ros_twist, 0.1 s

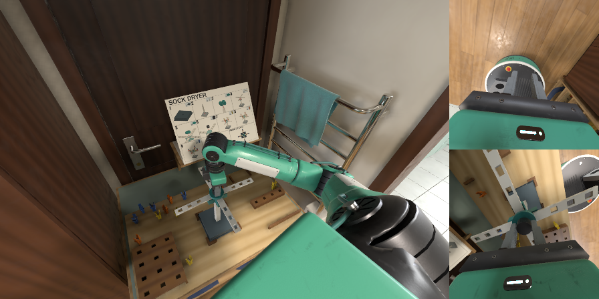R 496 -303 1058, 1 1 -100, -92 40 -1, 31. L 5 402 704, 0 0 -100, 100 3 0, 30. Base. Head -38 42. Camera 118 -52 1657, 59 -46 -66, -61 -79 0

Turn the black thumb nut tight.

right_twist: {linear: {x: 0.000, y: 0.000, z: 0.000}, angular: {x: 0.00, y: 0.00, z: 0.00}}
right_gripper: {position: 0.042}
left_twist: {linear: {x: 0.000, y: 0.000, z: 0.000}, angular: {x: 0.00, y: 0.00, z: 0.00}}
left_gripper: {position: 0.030}
cmd_vel: {linear: {x: 0.000, y: 0.000}, angular: {z: 0.00}}
head: {pan: 0.00, tilt: 0.00}
